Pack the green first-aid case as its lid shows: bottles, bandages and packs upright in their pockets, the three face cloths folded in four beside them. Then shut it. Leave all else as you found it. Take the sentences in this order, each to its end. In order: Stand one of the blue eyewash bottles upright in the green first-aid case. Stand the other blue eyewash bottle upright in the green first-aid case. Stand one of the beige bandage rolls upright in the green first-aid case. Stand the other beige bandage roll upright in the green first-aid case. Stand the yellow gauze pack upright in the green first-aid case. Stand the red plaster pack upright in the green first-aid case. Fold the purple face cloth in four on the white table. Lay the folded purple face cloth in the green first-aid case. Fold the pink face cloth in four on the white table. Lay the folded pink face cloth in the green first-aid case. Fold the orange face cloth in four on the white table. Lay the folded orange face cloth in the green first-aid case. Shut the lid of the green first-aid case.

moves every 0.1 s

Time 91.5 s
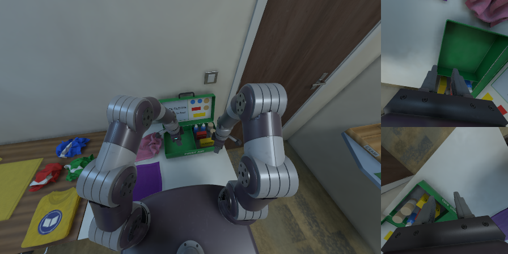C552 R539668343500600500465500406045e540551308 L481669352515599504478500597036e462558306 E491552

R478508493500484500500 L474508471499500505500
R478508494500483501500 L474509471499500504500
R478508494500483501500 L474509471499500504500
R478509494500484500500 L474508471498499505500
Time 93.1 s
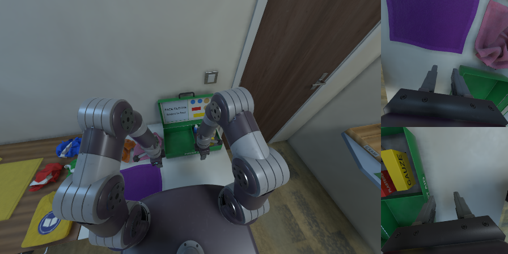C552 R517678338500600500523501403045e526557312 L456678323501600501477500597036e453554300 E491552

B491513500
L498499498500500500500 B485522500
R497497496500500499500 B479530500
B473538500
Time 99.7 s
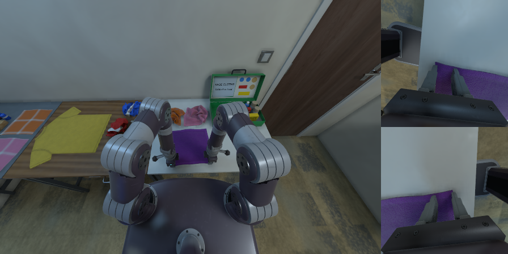C554 R532707330500600500508500400035e534581319 L471708323500600500492500600036e471580323 E500554

L499501499500500501500
hold
L500501499
hold
R500500499500500500493 L500501499500500500493
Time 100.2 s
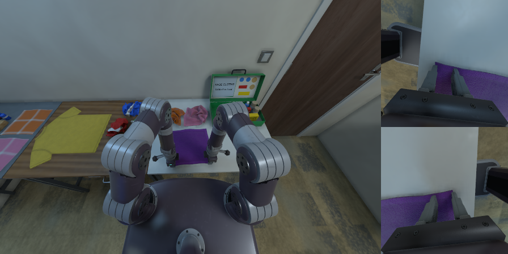C554 R532707330500600500508500400035e534581319 L471708323500600500492500600036e471580323 E500554

hold
R500500500500500500493 L500501499500500500493
hold
R500500499500500500493 L499501499500499500493
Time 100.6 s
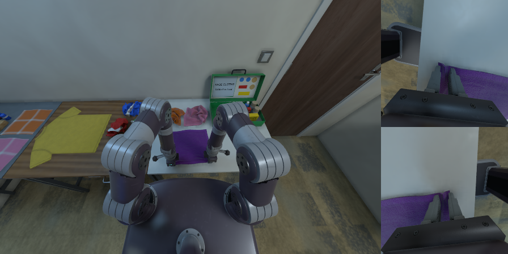C554 R532707330500600500508500400022e534581319 L471708323500600500492500600022e471580323 E500554

hold
R500500499500500500494 L500501499500500500494
hold
R500500499500500500497 L500501499500500500497
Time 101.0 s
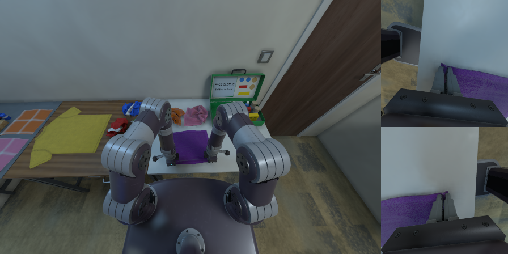C554 R532707330500600500508500400008e534581319 L471708323500600500492500600009e471580323 E500554

hold
R500500499500500500497 L499501499500500500497
hold
hold
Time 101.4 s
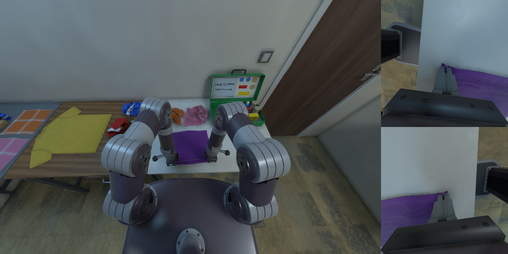C554 R532707330500600500508500400004e534581319 L471708323500600501492499600004e471580323 E500554

R500500500500500500504 L500501499500500500504
hold
R500501500
hold
L499501500
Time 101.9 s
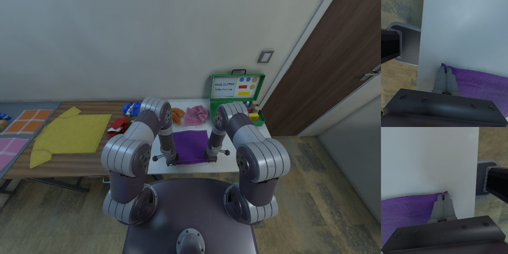C554 R532707330500600500508500400004e534581319 L471708324500600501492499600004e471580323 E500554

R500501501
hold
hold
hold
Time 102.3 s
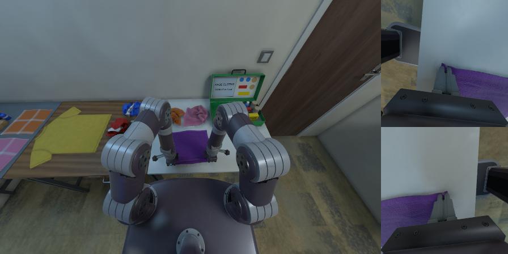C554 R532707331500600500508500400004e534581319 L470708324500600500492500600004e470580323 E500554

R500489501e503492489 L500489501e500502502
R500478504 L500477504e497478492
R499474507 L499473507e493475488
R499474510 L499474510
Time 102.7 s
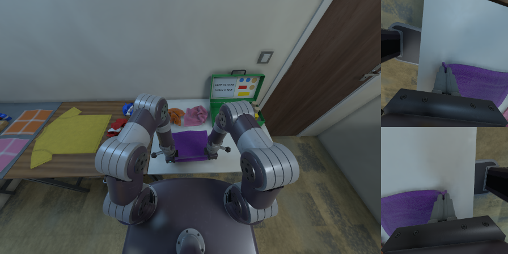C554 R531698334500600500508500400004e536574314 L470699327500600501492499600004e468572319 E500554

R499477514 L499476514
R499480517 L499479518
R498481520 L498481521
R498483521 L498484523
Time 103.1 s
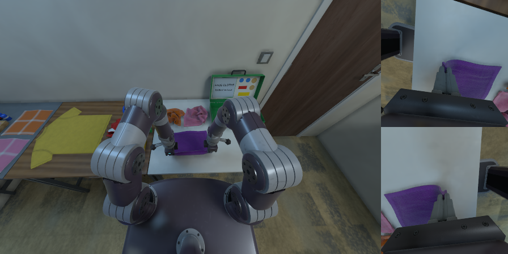C554 R531691341500600500508500400004e536570313 L470692335500600500492500600004e466567318 E500554

R498487523 L498487524
R498490524 L498489525
R497492525 L498492527
R497495526 L498495527
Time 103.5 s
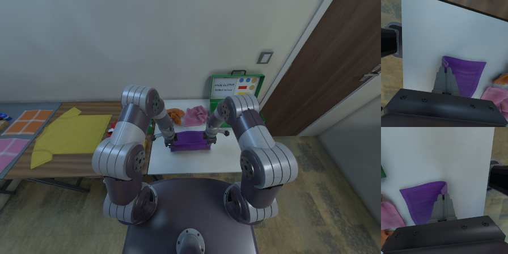C554 R530687352500600499508499400004e537570316 L469688346500600500492500600004e464565319 E500554

R498498526501500500500 L498498527
R498501525 L498501526
R498505525 L498505526
R498508524 L498508526
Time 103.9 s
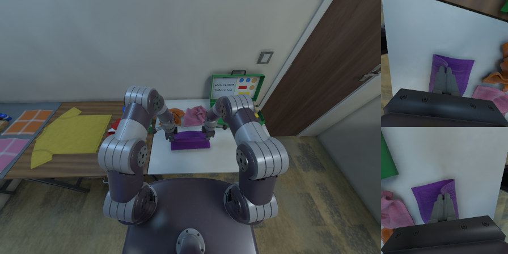C554 R529688363500600500508500400004e536575321 L468689358500600500492500600004e463569324 E500554

R497511524 L498511525
R498512521 L498512521
R499508511 L499508512
L500502503
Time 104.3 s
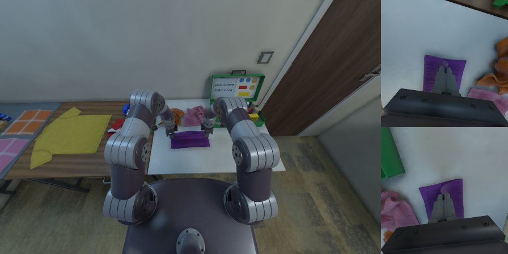C555 R528692370500600500508500400004e536582326 L467694365500600500492500600004e462576328 E500554

R500499498
hold
hold
R500506506 L499506506
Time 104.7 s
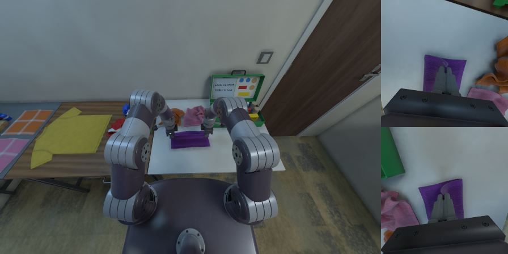C554 R528692371500600500508500400004e536582326 L467694366500600500492500600004e462576329 E500554

R499511512 L499512511
R499514514 L498515512
R499514513 L498514511
R500513510 L499513508
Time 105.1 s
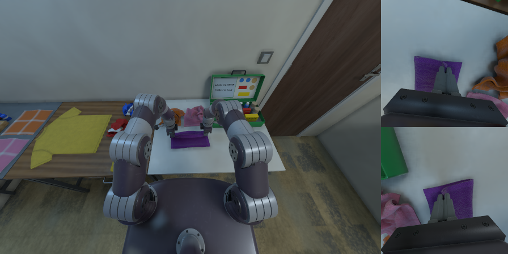C555 R528700377500600500508500400004e535591331 L467701372500600500492500600004e462585332 E500554

R500512507 L500512506
R500512506 L500512505
R500511505 L500511505
R500507503 L500506503
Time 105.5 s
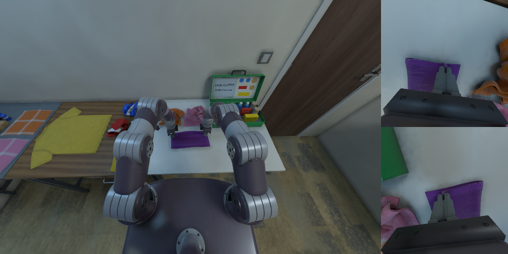C555 R528704379500600500508500400004e535596332 L467706374500600500492500600004e462590334 E500554

hold
L500499499
hold
R500499499500500500540 L500499499500500500540
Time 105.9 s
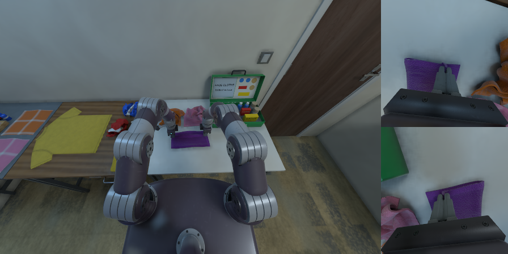C555 R527704380500600500508500400004e535596333 L467706374500600500492500600004e462590334 E500554

R500500499500500500540 L500499499500500500540
R500500499500500500540 L500499499500500500540
R500499499500500500516 L500499499500500500520
hold
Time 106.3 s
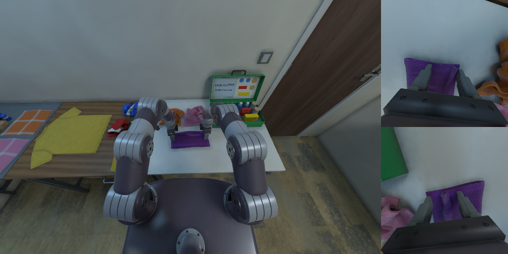C555 R527705380500600500508500400060e535597333 L467706374500600500492500600061e462590334 E500554

hold
hold
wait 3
R500500502
R499502505
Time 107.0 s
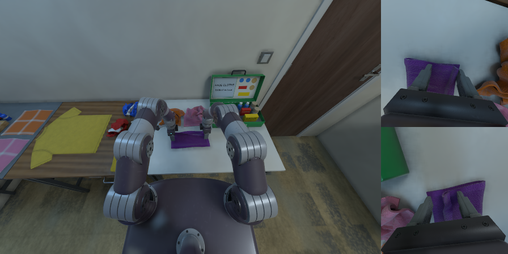C555 R527705381500600500508500400060e535597333 L467706374500600500492500600061e462590334 E500554

R499502507
R499500508
R499499509
R500499508
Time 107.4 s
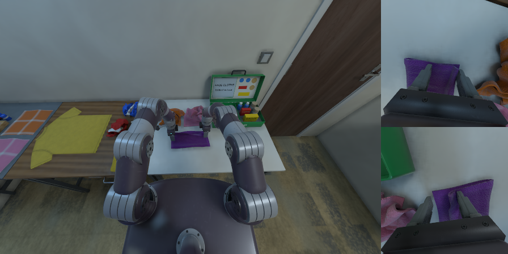C555 R527706384500600500508500400060e535600334 L467706374500600500492500600061e462590334 E500554

R500498508
R500498509
R499498509
R499498508
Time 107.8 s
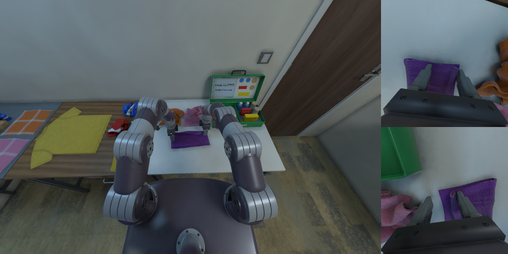C555 R527705388500600500508500400060e535603335 L467706374500600500492500600061e462590334 E500554

R499497508
R500497508
R500498505
hold
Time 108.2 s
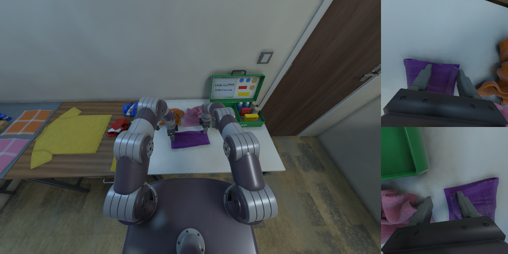C555 R527704392500600500508500400060e535606336 L467706374500600500492500600061e462590334 E500554

hold
hold
hold
R500494494
R500489490
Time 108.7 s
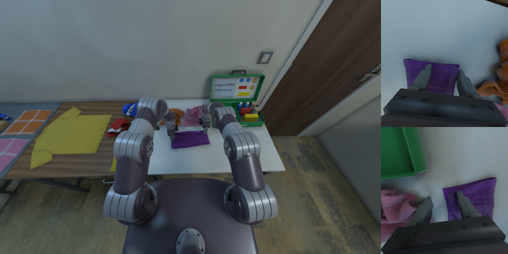C555 R526703390500600500508500400060e535604336 L467706374500600500492500600061e462590334 E500554

R500483490 L500499499
R500479491
R500476493
R500477494
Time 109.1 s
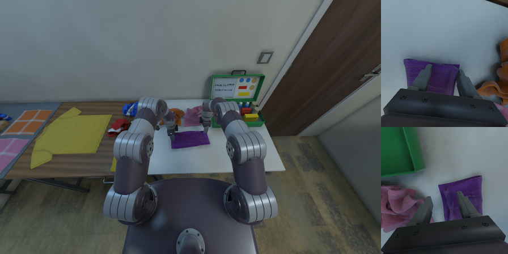C555 R526694387500600500508500400060e535594334 L467706374500600500492500600061e462590334 E500554

R500485497
hold
R501499499
hold
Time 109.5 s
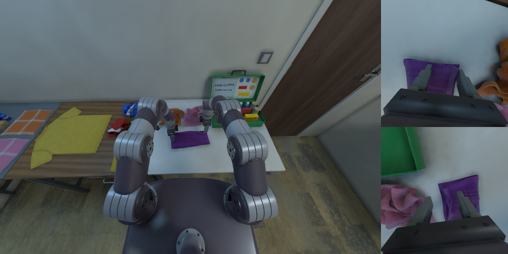C555 R527692387500600500508500400060e535591333 L467706374500600500492500600061e462590334 E500554

R500499498500501500493 L500497499500500500493
R498499494500506500500 L500485500
R496499490500512500493 L501474502500501500493
R496498487501515501500 L502475503500506500500
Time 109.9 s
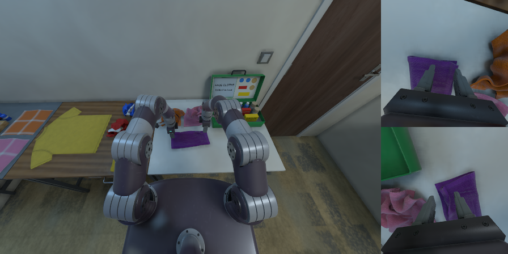C555 R526692384500600500496500400046e535590332 L467699375500600500494500600047e462586333 E500554

R496498487501516501500 L504482503500511500500
R496499488500515500500 L506490503499514500500
R496499488500515500500 L506496504499516500500
R496499487500515501500 L506498504500517499500
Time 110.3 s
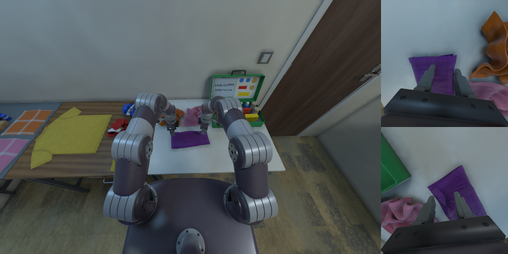C555 R524692379499600501473501404046e534586329 L469695377500600499516501599047e463584333 E500554

R495498488500515501497 L507497503500517499497
R496499487500515500500 L507497502500517500500
R496499488501515500500 L506498503500516500500
R496499488500515501500 L506498504500516499500
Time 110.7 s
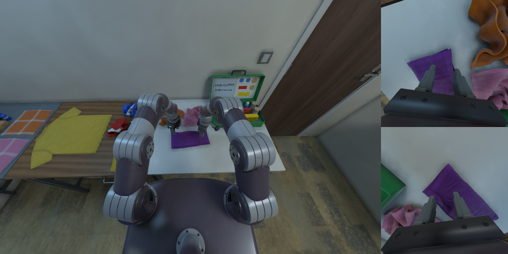C555 R522692374498600502451501413043e533583327 L472695379501600499540501592044e464585333 E500554

R496499487500515501500 L506498503500517499500
R496498488500515500500 L506497503500517500500
R496499487500515500500 L506497503500516500500
R496499488500514501500 L507498503499516499500
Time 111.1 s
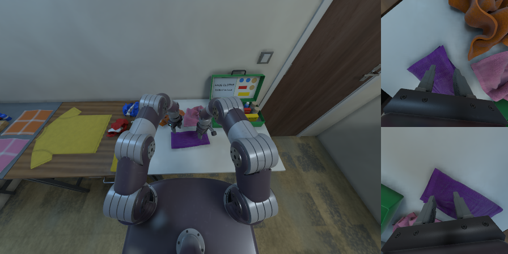C555 R520691369498600503433501426043e532581325 L475694380501600497562501578044e466586334 E500554

R495499488500514501500 L507498503499517499500
R496499487500515500500 L506498503500517500500
R496498488501515500500 L506498503500516500500
R496498488501515500500 L506498503500516499500
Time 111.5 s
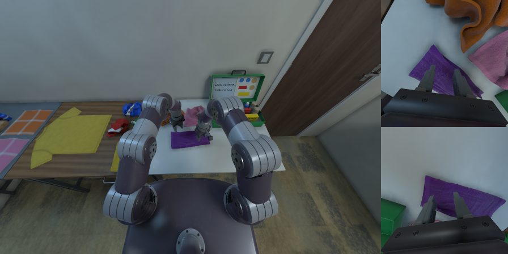C555 R518691364498600504418501443043e530578322 L478694382501600496580501560044e467588334 E500554

R496499487500515501500 L506498503500517499500
R496499488500515501500 L506497504500517500500
R496499488500515501500 L506497503500516500500
R496499487500515500500e497498493 L507498503500516499500
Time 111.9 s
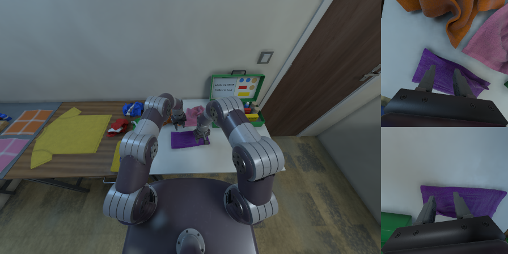C555 R516691359498600505407500464043e529576320 L480693384501600496593501538044e469589335 E500554

R496499488500514500500e497498493 L506498502500516499500
R497499492500508500500e499499497 L503498501500510500500
Re500500500
hold
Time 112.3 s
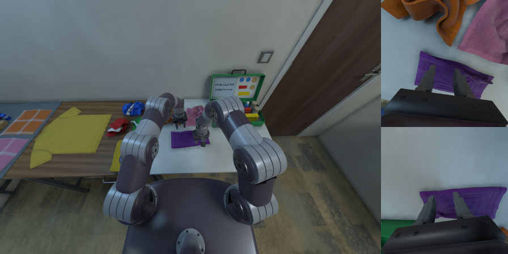C555 R515690356499600505404500474043e528574318 L481692385501600495597501526044e469590335 E500554

hold
hold
R499499499 L499499499 B500500499
R498499499 L497499498500499500500 B501500497
R496499499500499500500 L494499497 B501500495
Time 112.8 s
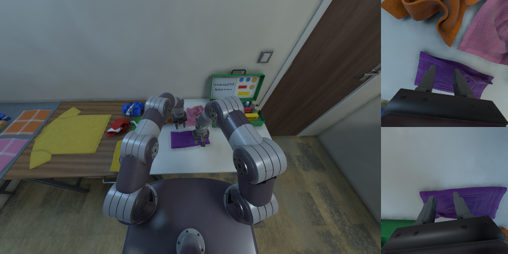C554 R515690356499600505404500473043e528575318 L480691385501600495596500527044e469589335 E500554

R494499499 L493499497500498500500 B501500493
R492499498500498500500 L491499496500498500500 B501499491
R491499498500497500500 L489499495500498500500 B502499489
R491500498500497501500 L487499495500497500500 B502500487
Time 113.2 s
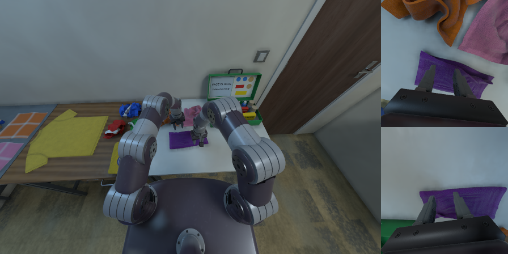C554 R512690356499600505404500471043e526575318 L477691383501600495596500529044e467588335 E500554

R489500498500497501500 L485500495500497500500 B502500486
R486499497500497500500 L484499494500497500500 B503499484
R486499497500497500500 L483498493500496500500 B503499482
R486499497500496500500 L482499491500496500500 B503499481
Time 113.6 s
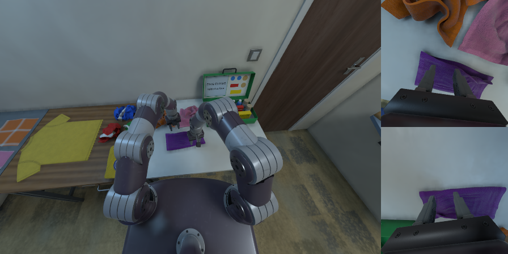C555 R505690355498600504406500465043e522576316 L469692381502600495594500535044e462584334 E500554

R484499497501496500500 L480499491500496500500 B503499480
R483499496501496500500 L479499490500496500500 B504499479
R483499495500495500500 L479500490500496501500 B504499478
R482499495500495501500 L479499489500495501500 B504499477
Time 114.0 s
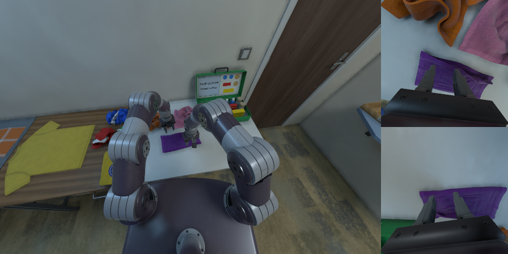C554 R499690354498600505408501460043e519576316 L461692377502600495592500540044e457582333 E500554

R482499495500495501500 L478499488500495500500 B504499477
R483499494500495500500 L478499488500495500500 B504499477
R482500494500496500500 L478499487500495500500 B504499476
R482499494500496500500 L479499487500496501500 B504499476
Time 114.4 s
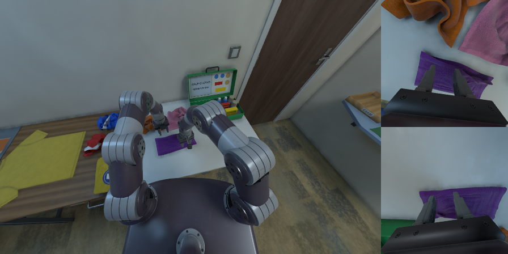C554 R491690352498600505411500454043e514577314 L451692372503600496588499547044e451579331 E500554

R483499493500495500500 L479499487500496501500 B504499477
R483499493500495501500 L480499487500495500500 B504499477
R484499493500496501500 L481499486499495500500 B504499477
R484499493500496500500 L481499487500496501500 B503499478
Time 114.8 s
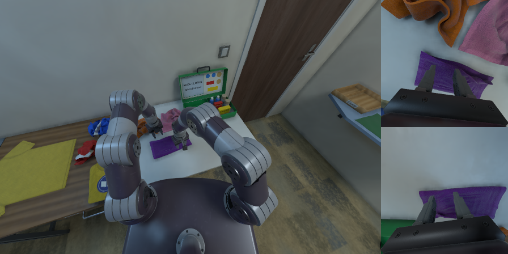C554 R483690349497600504415500447043e510578312 L442691367503600496585500553044e446577329 E500554

R485499493500495500500 L483499487500496501500 B503499479
R486499493500496501500 L484499487500496500500 B503499480
R488499493500497501500 L485499487500496500500 B503499481
R489500493500496500500 L486499488500497500500 B503500483
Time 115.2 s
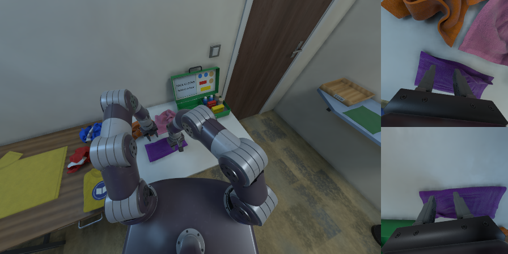C554 R477690346497600504418500442043e506579310 L435692361503600496581500558044e441575327 E500554

R490499494500496500500 L488499489500497500500 B503500485
R490499495500497500500 L489499490499497500500 B503499486
R492499495500498500500 L491499492499498501500 B502499487
R494499495500498501500 L493499493500498501500 B502500489
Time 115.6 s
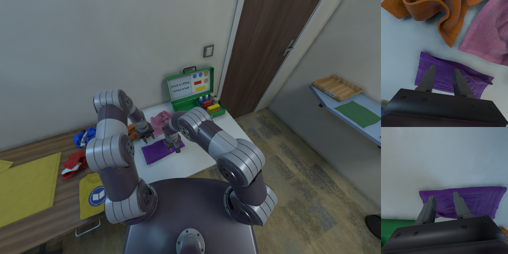C555 R472690344497600504421500439043e504580309 L430692357503600496579500561044e437574325 E500554

R495499495 L494499493 B501500492
R496499496500499500500 L495499495500499500500 B501500494
R498499498500499500500 L497499496500499500500 B501500495
R499499499
